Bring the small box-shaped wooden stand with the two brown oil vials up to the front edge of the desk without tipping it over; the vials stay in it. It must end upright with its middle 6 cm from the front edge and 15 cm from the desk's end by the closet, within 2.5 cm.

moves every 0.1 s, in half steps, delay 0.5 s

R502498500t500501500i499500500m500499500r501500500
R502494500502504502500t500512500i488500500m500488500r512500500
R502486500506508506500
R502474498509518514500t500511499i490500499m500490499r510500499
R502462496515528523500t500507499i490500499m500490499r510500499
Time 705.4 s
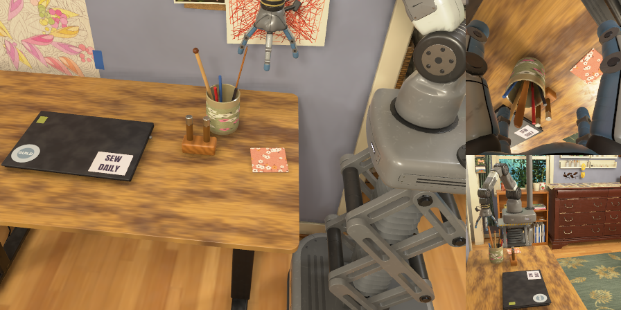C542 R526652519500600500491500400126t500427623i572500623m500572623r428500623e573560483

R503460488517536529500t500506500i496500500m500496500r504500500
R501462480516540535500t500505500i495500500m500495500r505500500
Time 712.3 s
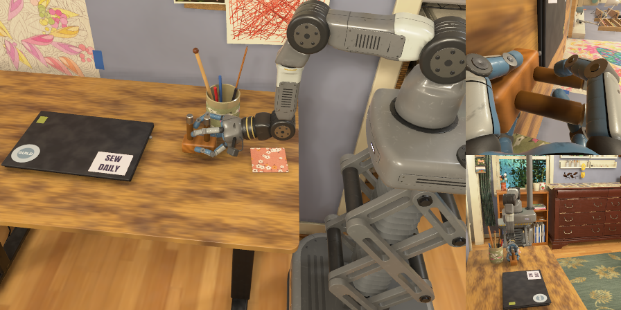C542 R481694482404526509488432572046t500464623i522500619m500522619r461500623e544611474

R509494482
R516494467
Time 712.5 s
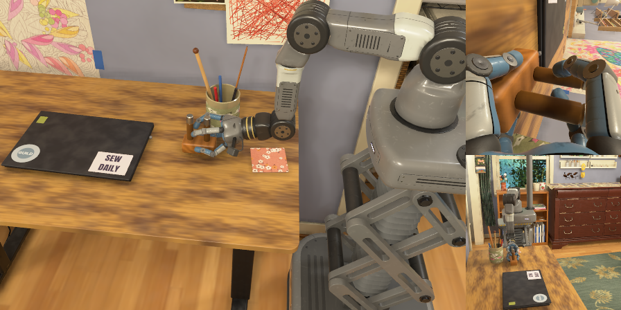C542 R481694482404526509488432572046t500463623i522500620m500522620r462500623e544611474

R522494453
R527496437
R532496425
R536496416
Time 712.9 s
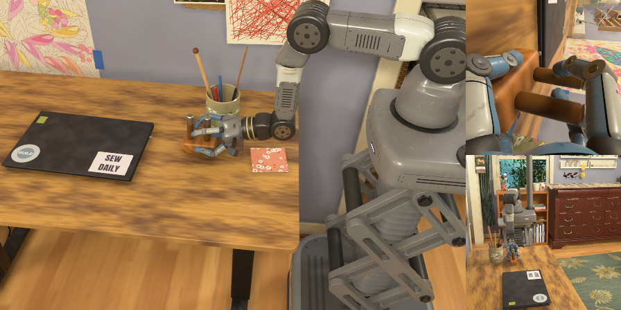C542 R481694481404526509488432572046t500463623i522500620m500522620r462500623e544611473

R538496410502500500500
R541498406r515501497
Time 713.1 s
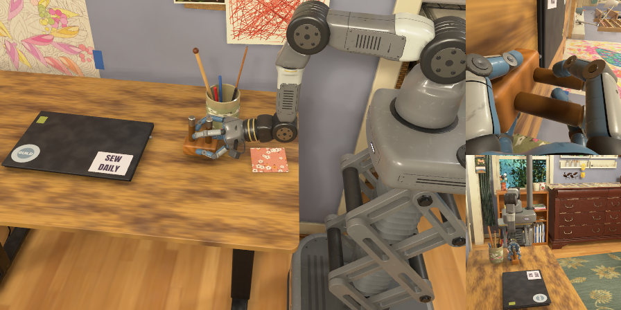C542 R483693477404526509488432572046t500463623i522500620m500522620r462500623e543610469

R541498406500500500500
R541496406r515501497
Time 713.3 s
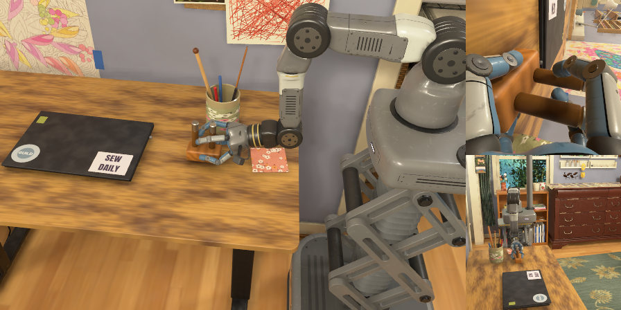C542 R486693470404526509488432572046t500463623i522500620m500522620r462500623e541610462

R541496408r515501497
R538496414r515501497
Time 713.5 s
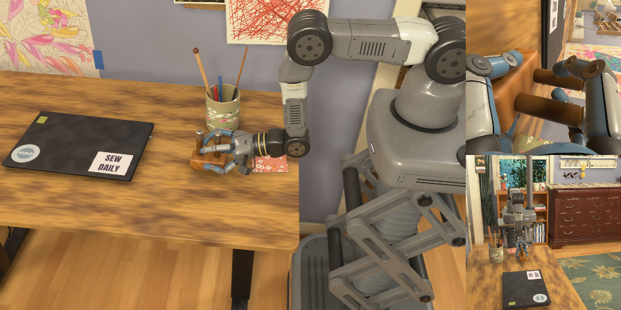C542 R490693460404526509488432572046t500463623i522500620m500522620r462500623e541610452

R534496422r515501497
R529496433r515502497
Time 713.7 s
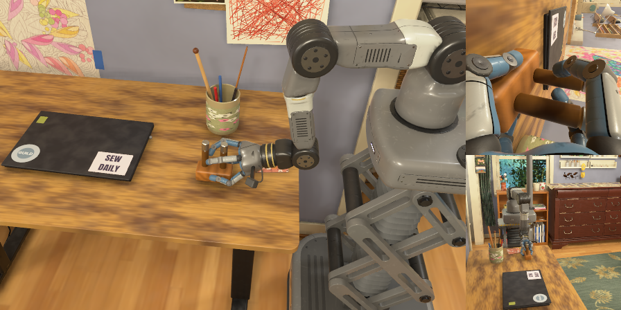C542 R494693450404526509488431572045t500463623i522500620m500522620r462500623e542610440

R525498447r515502497
R518498463r515502497
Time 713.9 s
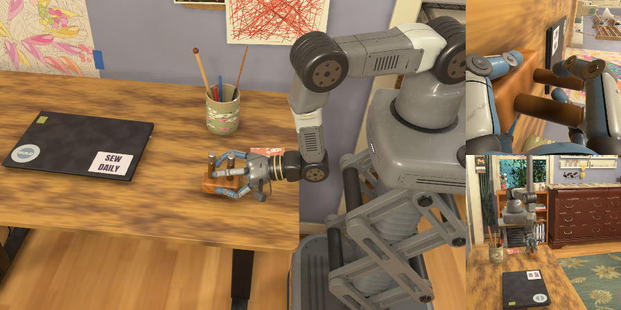C542 R498693439404527509488432572045t500463623i522500620m500522620r462500623e546610428

R511498479r515502497
R504500490r515502497
